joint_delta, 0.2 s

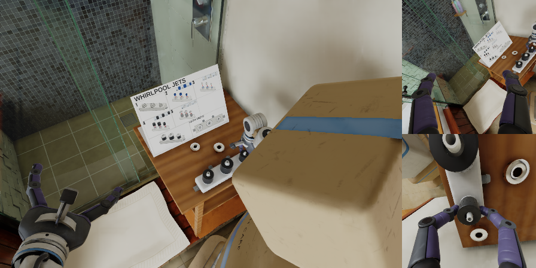R joints -7 -3 28 105 4 -98 5, 248 -406 64, 0 0 -100, 81 -59 0, 34, tips 0 -25 145, 0 25 146. L joints 92 51 -42 134 -76 -2 -170, 404 137 583, 58 -65 -49, -81 -41 -42, 126, tips 0 75 146, 0 -74 147. Torso joints 752. Base. Camera 114 178 1036, 30 -48 -82, -82 -57 3

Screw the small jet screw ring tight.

R494518459497607499717485t500522492i500468487 B500500500
